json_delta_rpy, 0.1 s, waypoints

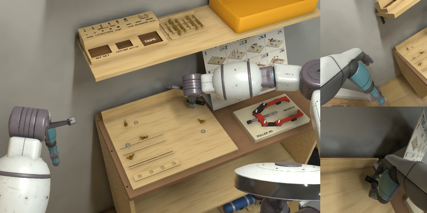R 864 -138 30, 3 -4 -100, 70 -71 5, 5, tips 24 38 134, 27 73 136, 9 54 82. L 643 495 317, 0 0 -100, -100 0 0, 119, tips 22 14 152, 30 -130 154, 6 -130 154. Base. Camera -136 444 1195, 64 -26 -72, -40 -92 -2

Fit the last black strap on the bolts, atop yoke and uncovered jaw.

{"right": {"position": {"x": 0.1, "y": 0.0, "z": 6.2}, "rotation": {"roll": 0.0, "pitch": 0.0, "yaw": 0.6}, "grip": 0.00, "thumb": {"thumb_x": 1.4, "thumb_y": 11.4, "thumb_z": -4.8}, "index": {"index_x": 1.9, "index_y": -10.9, "index_z": -5.5}, "middle": {"middle_x": 0.0, "middle_y": 0.6, "middle_z": -2.0}}, "left": {"position": {"x": 0.1, "y": -0.1, "z": -0.2}}, "base": {"forward": 0.2, "left": -0.2, "turn_left": 0.0}}
